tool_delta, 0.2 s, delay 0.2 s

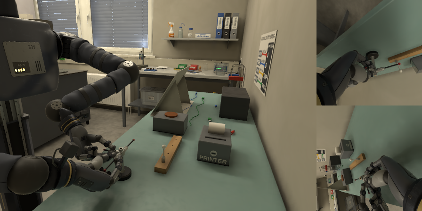R -117 315 495, 29 0 96, 68 71 -21, 4, tips 14 36 124, 24 54 125, 6 57 124, -10 43 56, -22 42 51. L -138 315 536, 95 0 -30, 7 -97 21, 3, tips 15 -36 124, 24 -56 126, 6 -53 124, -10 -41 58, -21 -39 53. Camera 1244, 1 29 96, 100 -2 0

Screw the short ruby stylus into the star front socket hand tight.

R498502499500500500496t500514495i498494498m500496498r500500500l500500500 L499501500500501531499t500501500i500498500m500499500r500500501l500500501
